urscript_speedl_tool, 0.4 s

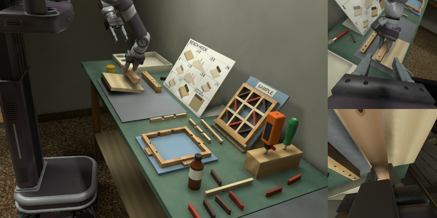R -157 547 1521, -34 88 34, -90 -20 -38, 35. L -216 400 1607, 45 75 -49, -72 -1 -69, 60. Base. Camera 637, 3 45 89, 100 -6 0

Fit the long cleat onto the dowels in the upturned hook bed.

speedl(in_tool([0.003, 0.002, 0.010, 0.01, 0.01, -0.01]), a=5) # right
rq_move(254) # right
speedl(in_tool([0.000, 0.000, 0.000, 0.00, 0.00, 0.00]), a=5) # left
rq_move(93) # left
set_base([0.000, 0.000, 0.000])
